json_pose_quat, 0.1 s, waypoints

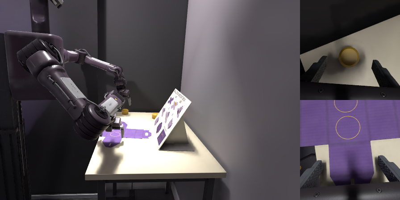R 370 15 37, 18 43 -89, 93 -38 0, 110. L 552 491 99, 28 31 -91, 74 -67 0, 88. Base. Camera 197 -996 471, 35 91 -22, 94 -35 5
{"right": {"position": [0.370, 0.015, 0.037], "rotation": [0.133, -0.806, -0.541, -0.199], "gripper": 0.110}, "left": {"position": [0.552, 0.491, 0.099], "rotation": [0.086, -0.893, -0.396, -0.195], "gripper": 0.088}, "base": [0.000, 0.000, 0.000]}

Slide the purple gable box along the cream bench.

{"right": {"position": [0.370, 0.013, 0.017], "rotation": [0.133, -0.806, -0.540, -0.200]}, "left": {"position": [0.553, 0.492, 0.098], "rotation": [0.083, -0.894, -0.395, -0.195]}, "base": [0.000, 0.000, -0.001]}
